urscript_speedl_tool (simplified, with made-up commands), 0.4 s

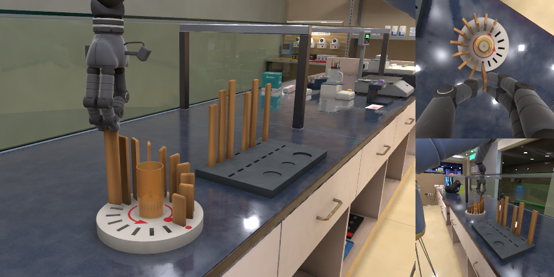R -200 192 776, -2 100 -5, -22 -5 -97, 2, tips 0 -12 175, 15 13 177, -15 12 177. Base. Camera 423, 0 28 96, 100 -2 0

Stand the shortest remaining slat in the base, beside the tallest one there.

speedl(in_tool([0.003, -0.003, 0.001, 0.00, 0.00, 0.00]), a=5)
rq_move(255)
set_thumb([0.000, 0.000, 0.000])
set_index([0.000, 0.000, 0.000])
set_middle([0.000, 0.000, 0.000])
set_base([0.000, 0.000, 0.000])
